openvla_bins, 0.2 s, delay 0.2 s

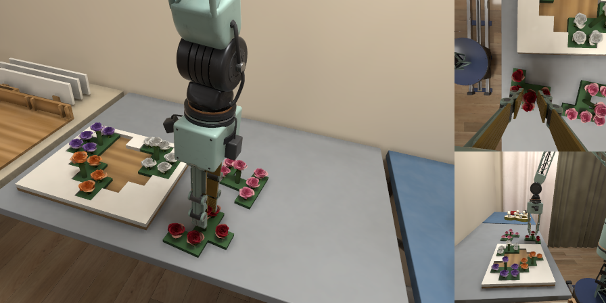R -49 128 684, -8 80 59, 39 -52 76, 39. Base. Camera 589, 8 -80 -59

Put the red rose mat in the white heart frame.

129 121 123 128 128 128 50 128 128 128
